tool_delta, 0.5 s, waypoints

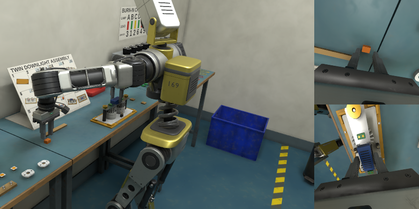R -140 611 1470, 0 100 0, -90 0 43, 39. L -393 671 1132, 0 100 0, -38 0 -93, 34. Base. Camera 713, 5 38 92, 99 -13 0

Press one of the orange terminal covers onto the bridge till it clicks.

R443541468500500490495 L500499523500500501500 B500500500
